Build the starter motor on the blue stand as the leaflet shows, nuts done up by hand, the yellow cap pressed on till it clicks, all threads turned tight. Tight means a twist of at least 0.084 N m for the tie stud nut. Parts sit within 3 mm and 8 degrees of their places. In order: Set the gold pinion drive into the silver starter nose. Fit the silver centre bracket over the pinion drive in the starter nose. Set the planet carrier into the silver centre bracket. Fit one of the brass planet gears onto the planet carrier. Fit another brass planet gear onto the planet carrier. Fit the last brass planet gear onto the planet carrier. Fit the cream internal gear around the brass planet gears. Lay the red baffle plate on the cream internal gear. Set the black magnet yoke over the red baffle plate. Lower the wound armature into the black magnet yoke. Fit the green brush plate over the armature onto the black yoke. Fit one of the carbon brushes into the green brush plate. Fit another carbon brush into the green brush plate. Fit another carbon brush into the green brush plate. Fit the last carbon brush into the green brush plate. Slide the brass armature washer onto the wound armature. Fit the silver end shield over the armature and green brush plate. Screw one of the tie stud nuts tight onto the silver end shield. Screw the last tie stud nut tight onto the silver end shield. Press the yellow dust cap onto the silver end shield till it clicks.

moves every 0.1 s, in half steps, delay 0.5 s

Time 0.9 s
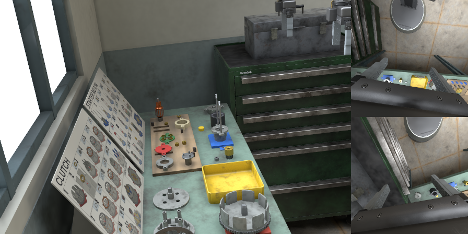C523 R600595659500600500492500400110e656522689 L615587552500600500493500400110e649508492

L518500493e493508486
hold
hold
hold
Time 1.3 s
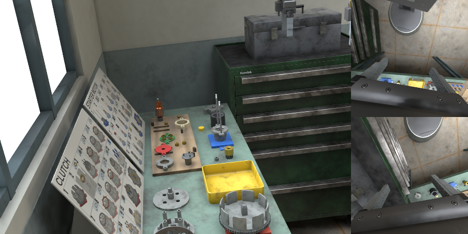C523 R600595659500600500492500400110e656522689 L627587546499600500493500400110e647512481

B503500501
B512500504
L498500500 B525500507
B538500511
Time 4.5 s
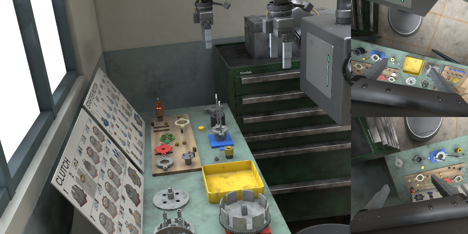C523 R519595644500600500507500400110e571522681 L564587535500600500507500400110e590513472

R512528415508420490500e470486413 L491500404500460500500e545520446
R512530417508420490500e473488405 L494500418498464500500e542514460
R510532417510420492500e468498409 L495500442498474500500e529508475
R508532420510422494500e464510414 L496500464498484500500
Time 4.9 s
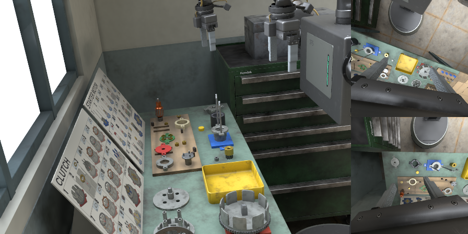C523 R521599633505600503542500409058e566521673 L563587521500600500527500404110e592518461

R504536420510420496500e472508409 L497498484
R504538422510420496500
R506540422512420497500 L500498500500500500500
R504542420512420501500
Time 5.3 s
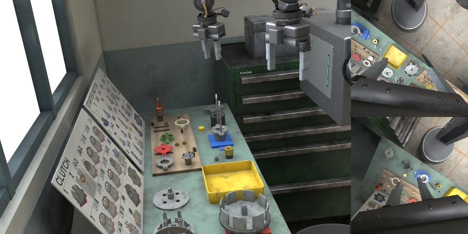C523 R524604616508599513583500444040e560519655 L562588504500600501550500413110e600522452

R502546422512420503500 L500500500
R502550424512420503500e508510408
R500554426510422506500e510512411
R500556426510420506500
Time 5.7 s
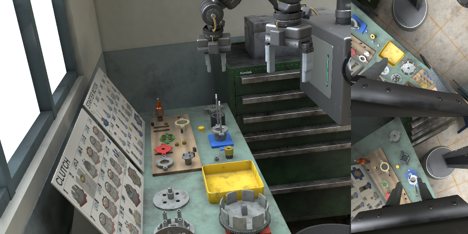C523 R525612600501597523600500496040e556520636 L561587502500600500552500415110e601522451

R501560428508420508500
R501564430508420510500e485538445
R499568438505422512500e476544457
R499574442505420512500e460556468
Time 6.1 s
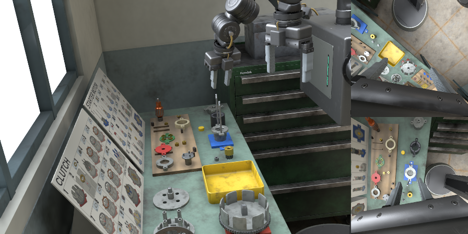C523 R525622585485595528588500548040e557523617 L561587502500600500552500415110e601522451

R498578450503422512500e449566478
R500582456503422512500e432584495
R498576468501430512500e432584507
R499566480498440510500e446570511
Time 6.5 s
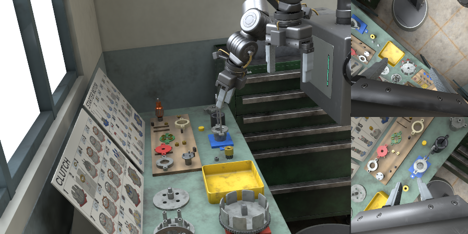C523 R525634571466592520549500587040e555530604 L561587502500600500552500415110e601522451

R498546490498458508500
R500528496498474506500
R502514498498488502500
R502504498500496500500
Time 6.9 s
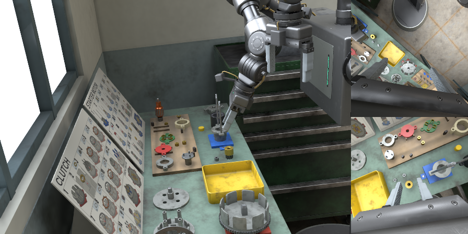C523 R525650562454589500499500600040e543545602 L561587502500600500552500415110e601522451

hold
R500500500500500500500
R500500502
hold
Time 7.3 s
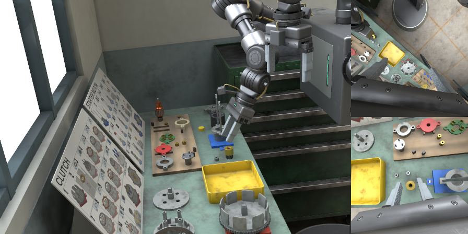C523 R525657560451587489478500598040e539550603 L561587502500600500552500415110e601522451

hold
hold
R500508498
R498520498e486530499
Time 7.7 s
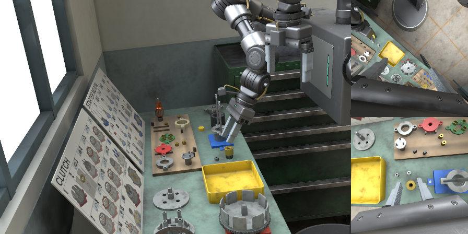C523 R525657560451587489477500597040e538551603 L561587502500600500552500415110e601522451

R498534498e476550501
R498542500e476552499
R500536500e482544497
R502524500e486534499
R502512500e492522500
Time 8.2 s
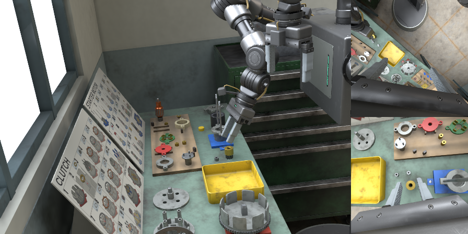C523 R525658560451587489477500597040e537553603 L561587502500600500552500415110e601522451

hold
hold
R500498500500500500460
hold
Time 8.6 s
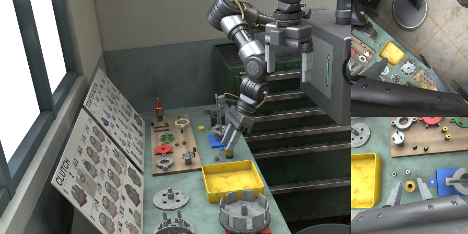C523 R525665560452587489477500597040e533562603 L561587502500600500552500415110e601522451

hold
hold
hold
hold
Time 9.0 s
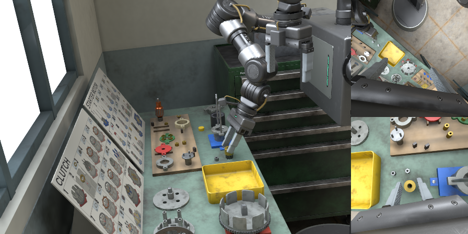C523 R525666560451587489477500597040e533563603 L561587502500600500552500415110e601522451

R500486502
R500466502
R500436500
R500414502
R506408510
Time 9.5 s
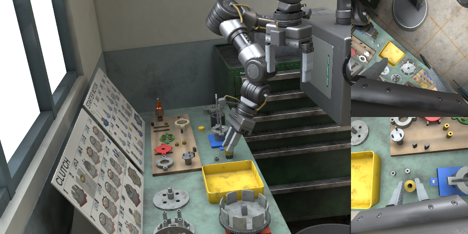C523 R525666560451587489477500597029e533563603 L561587502500600500552500415110e601522451

R517418523500502500500
R531442553500508500500
R540464580500512500500e522448533
R543490600500512500500e516462531
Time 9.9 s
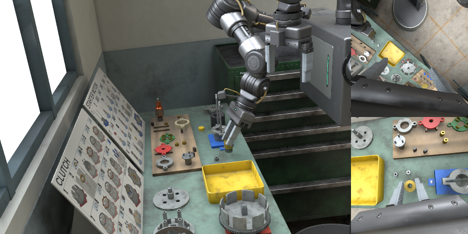C523 R525655560451587489477500597029e535555607 L561587502500600500552500415110e601522451

R533508607502512500500e505478530
R511526600502512500500e494498532
R482532587502512500500e490502537
R453534560500512498500e482514547
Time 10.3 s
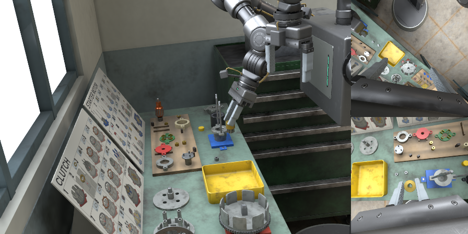C523 R530643569451587490481501598029e539543614 L561587502500600500552500415110e601522451

R438528533500510500500
R443520515500508500500
R460512504
R480504499
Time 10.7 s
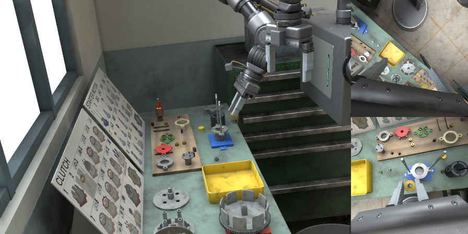C523 R532646588450586494489500599029e539541621 L561587502500600500552500415110e601522451

hold
L502500500
hold
hold
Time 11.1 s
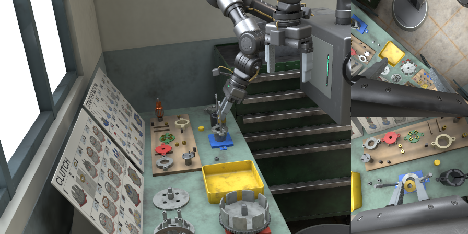C523 R522651593450587497494500600029e535545629 L561587502500600500552500415110e601522451

hold
hold
R500522500
R500542500
R500544500
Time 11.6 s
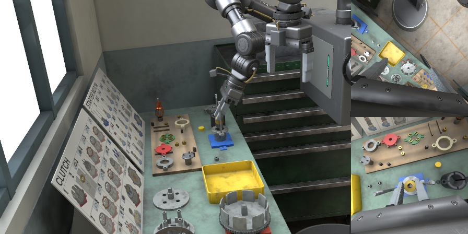C523 R521651593450587497494500600029e534546629 L561587502500600500552500415110e601522451

R498528500
R500516500
R502512500
hold
hold
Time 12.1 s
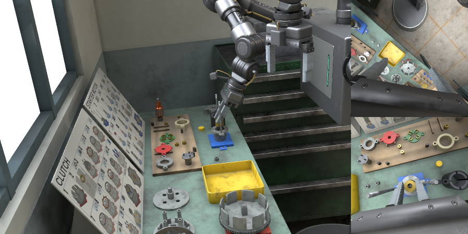C523 R521656593450587497494500600029e531551627 L561587502500600500552500415110e601522451

hold
hold
R500500502
hold
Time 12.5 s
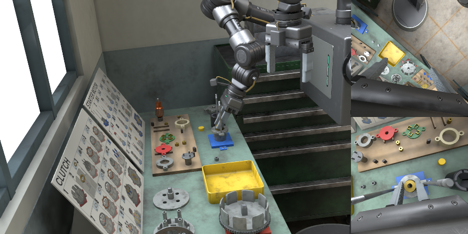C523 R521660592450587497494500600029e530554626 L561587502500600500552500415110e601522451

R500500500
hold
hold
R500500500500500500510
R500500500500500500506
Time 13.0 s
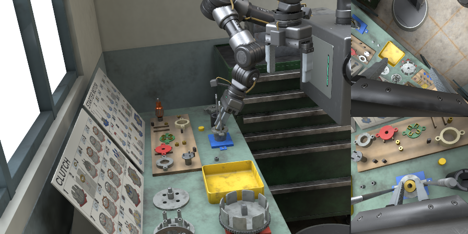C523 R521660593450587497494500600029e530554626 L561587502500600500552500415110e601522451

hold
hold
hold
hold
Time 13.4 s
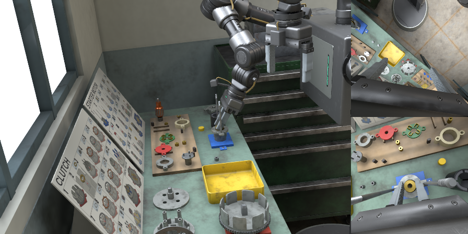C523 R521660592450587497494500600029e530554626 L561587502500600500552500415110e601522451

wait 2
R500486500
R500466500
R500434500e531436525
R502408500e546416536
R502390500e556408547
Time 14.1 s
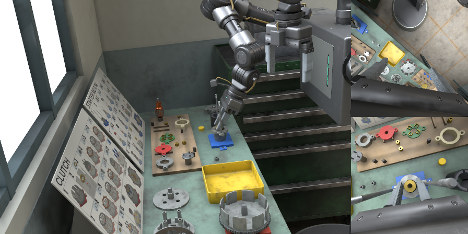C523 R521660592450587497494500600035e530554626 L561587502500600500552500415110e601522451

R500388498e557416553
R488404495500494500500e547438552
R473426485500486502500e530464549
R448460468498468506500e500504550
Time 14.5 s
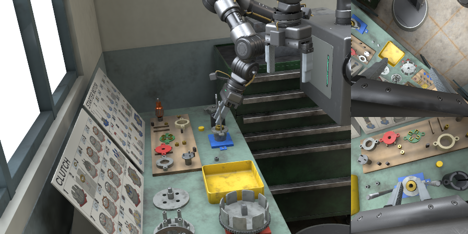C523 R520649593450586497494500600035e535544630 L561587502500600500552500415110e601522451

R430488451496450510534
R417514442495434512500
R415530438493424514500
R417542438491420514500e446614583
